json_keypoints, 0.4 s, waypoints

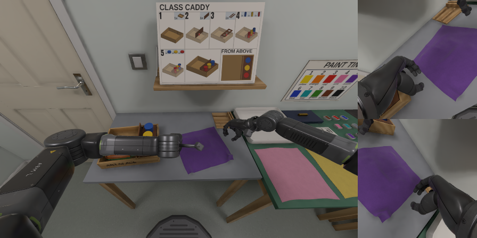R 508 -276 78, -1 3 -100, 82 57 1, 27, tips 15 25 124, 24 68 126, 6 68 125, -10 40 66, -22 40 59. L 424 1 76, 0 -4 -100, -100 7 0, 27, tips 15 -26 124, 23 -68 125, 6 -68 125, -10 -41 66, -22 -39 59. Base. Head 0 42. Camera 95 -2 611, 72 0 -70, 0 -100 0
{"right": {"points": [509.4, -279.7, 197.6, 488.6, -289.3, 77.5, 527.5, -262.1, 77.9], "thumb": [14.9, 25.5, 124.3], "index": [23.6, 67.9, 125.7], "middle": [6.5, 67.9, 125.2], "ring": [-9.8, 40.5, 65.7], "little": [-21.7, 39.5, 59.2]}, "left": {"points": [424.1, 6.6, 196.2, 400.8, 3.1, 76.2, 447.8, -0.3, 76.4], "thumb": [15.1, -25.8, 123.9], "index": [23.3, -68.2, 125.3], "middle": [6.1, -67.7, 125.3], "ring": [-9.8, -40.7, 66.2], "little": [-21.6, -39.3, 59.3]}, "base": [0.0, 0.0, 0.000], "head": [-0.001, 0.732]}

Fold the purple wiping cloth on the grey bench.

{"right": {"points": [542.4, -283.6, 208.0, 519.0, -285.9, 87.9, 563.6, -269.5, 88.3], "thumb": [14.8, 25.6, 124.3], "middle": [6.3, 68.9, 125.3], "ring": [-9.8, 40.5, 65.9], "little": [-21.5, 39.5, 59.2]}, "left": {"points": [450.8, 27.1, 206.1, 430.1, 15.4, 86.2, 475.7, 26.4, 86.4], "thumb": [14.6, -25.2, 123.9], "index": [23.3, -68.0, 125.3], "middle": [6.1, -67.6, 125.3], "ring": [-9.8, -40.7, 66.3], "little": [-21.4, -39.4, 59.1]}}
